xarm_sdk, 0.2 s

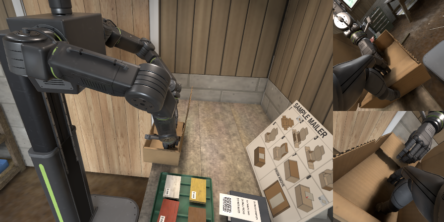R 399 40 834, 1 0 -100, 7 100 0, 59, tips 13 3 104, 16 74 105, 3 76 105, -11 77 102, -23 78 91. L 386 172 872, 2 -2 -100, -1 100 -2, 49, tips 13 -8 105, 17 -68 105, 3 -71 105, -10 -67 103, -23 -68 91. Base. Camera 465 -686 1440, -9 87 -48, 99 11 2
right.set_servo_cartesian([398.6, 39.5, 834.3, 179.7, 0.3, 175.8])
right.set_gripper_position(621)
right.move_thumb(12.6, 3.3, 104.2)
right.move_index(16.3, 73.9, 105.1)
right.move_middle(3.2, 75.8, 104.5)
right.move_ring(-10.5, 76.9, 102.1)
right.move_little(-23.2, 78.0, 90.6)
left.set_servo_cartesian([386.0, 172.4, 872.3, -178.8, 0.9, -179.6])
left.set_gripper_position(512)
left.move_thumb(12.7, -8.1, 104.7)
left.move_index(17.5, -67.5, 105.0)
left.move_middle(3.2, -70.9, 105.1)
left.move_ring(-10.1, -66.5, 102.5)
left.move_little(-23.0, -67.7, 91.4)
base.move(0.0, 0.0, 0.0)

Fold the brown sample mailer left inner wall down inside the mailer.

right.set_servo_cartesian([397.2, 38.1, 826.0, 180.0, 0.2, 176.1])
right.set_gripper_position(638)
right.move_thumb(12.3, 2.7, 104.4)
right.move_index(17.4, 75.8, 105.4)
right.move_middle(3.3, 76.3, 104.8)
right.move_ring(-10.5, 77.6, 101.8)
right.move_little(-23.1, 78.9, 89.9)
left.set_servo_cartesian([386.5, 172.1, 871.0, -178.8, 0.9, -179.6])
left.set_gripper_position(344)
left.move_thumb(13.6, -16.3, 104.2)
left.move_index(17.5, -64.7, 105.0)
left.move_middle(3.2, -67.8, 105.1)
left.move_ring(-10.0, -65.3, 102.4)
left.move_little(-23.0, -65.3, 91.4)
